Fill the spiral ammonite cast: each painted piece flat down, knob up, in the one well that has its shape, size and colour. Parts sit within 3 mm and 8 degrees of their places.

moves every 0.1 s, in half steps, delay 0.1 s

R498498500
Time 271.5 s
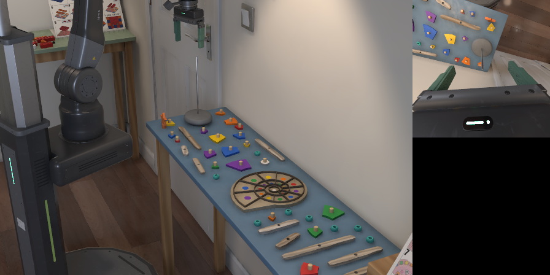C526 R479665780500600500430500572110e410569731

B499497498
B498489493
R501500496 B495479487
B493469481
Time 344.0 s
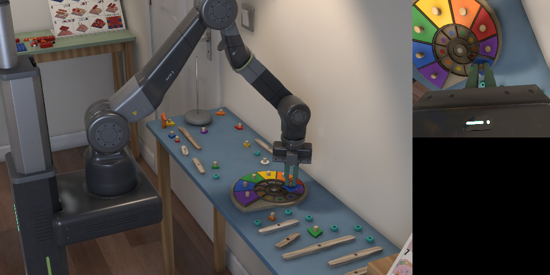C526 R556732640500600501598500483011e501598644

hold
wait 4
R498498502
R495498503
hold
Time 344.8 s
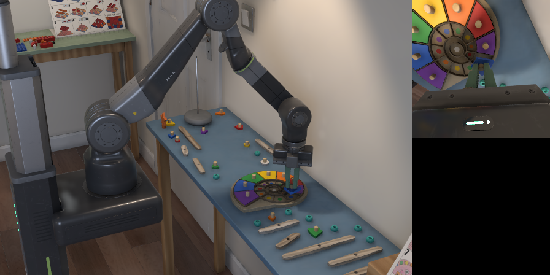C526 R556732639500600500598500479011e502599643

hold
hold
R500502500
R500506500
R498510500
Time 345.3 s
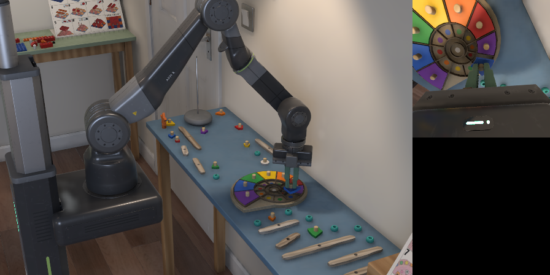C526 R556732639500600500598500479011e502599643

R498510500
R498510500
R498508500
R498508500
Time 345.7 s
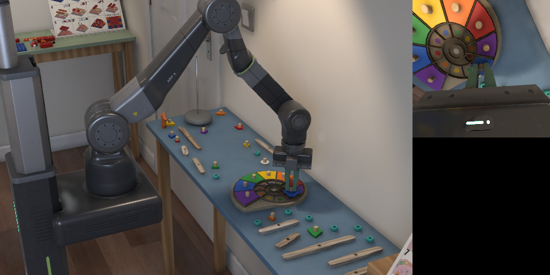C526 R556735639500600500598500479011e503600644

R498510500
R498510500
R498510500
R498506500500502500510
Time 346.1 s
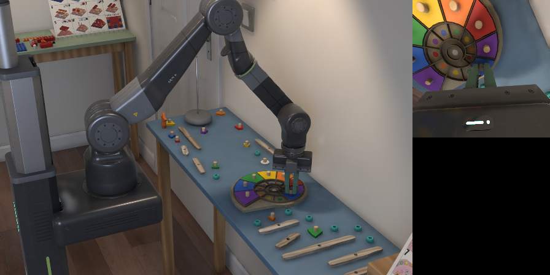C526 R556737639500600500598500479011e504602644

R498502500500502500508
hold
hold
hold
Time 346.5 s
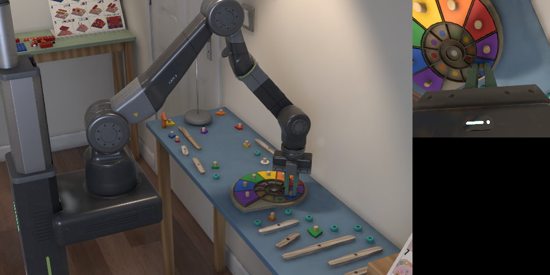C526 R556738639500600500598500479019e505602644

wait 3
R500480500
R501462496500498500500
R503458476500488498500
R511464451500478500507
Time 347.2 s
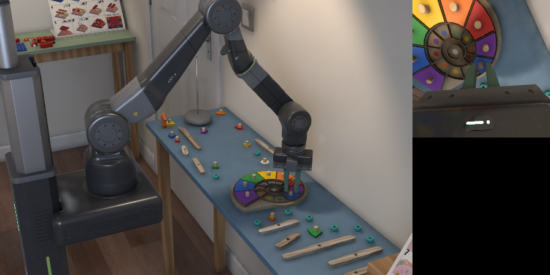C526 R556734639500600500598500479019e503600643

R522474420500464500500
R530484395500452500500
R531494383500440500500
R531504385498432500500
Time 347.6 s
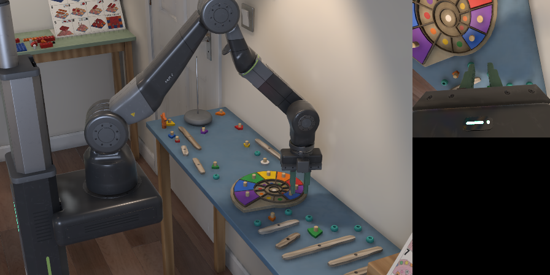C526 R561729623500600501600500505026e503598633

R526512403498436500500
R521516424498446500500
R512518447498462500500
R507516469500476498500
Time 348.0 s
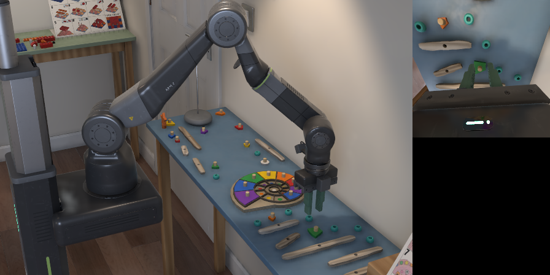C526 R567731601500600500587500550026e508604621

R502510486500488498500
hold
hold
hold
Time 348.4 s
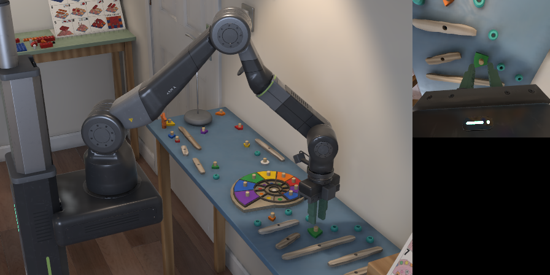C526 R568734597500600500581499559026e510606618

R498510502
R498522500
R500528500
R500526500
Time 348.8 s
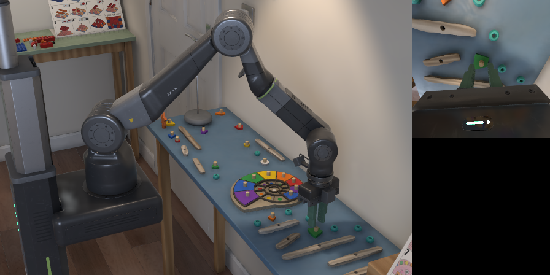C526 R568737596500600500581500559026e511608618

R498518502
R498512502
hold
R498500500
